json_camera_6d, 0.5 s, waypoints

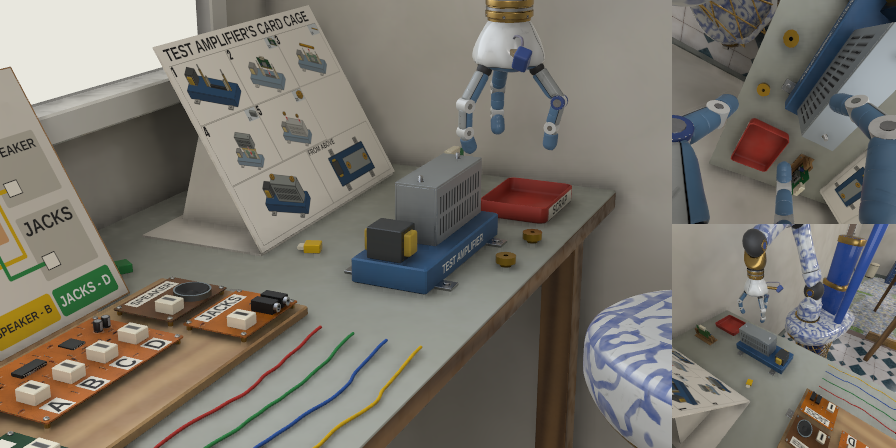R 219 -115 1444, 2 95 32, -88 -13 45, 100, tips 0 -58 146, 50 29 147, -50 29 147. Camera 503, -2 -95 -32
{"arm": {"position": [0.219, -0.115, 1.444], "rotation": [-0.469, 0.296, -0.832, -0.883, -0.135, 0.450], "gripper": 0.100, "thumb": [0.000, -0.058, 0.146], "index": [0.050, 0.029, 0.147], "middle": [-0.050, 0.029, 0.147]}}

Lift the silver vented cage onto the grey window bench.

{"arm": {"position": [0.143, -0.109, 1.433], "rotation": [-0.469, 0.295, -0.833, -0.883, -0.135, 0.450], "gripper": 0.100, "thumb": [0.000, -0.058, 0.147], "index": [0.051, 0.029, 0.147], "middle": [-0.051, 0.029, 0.147]}}
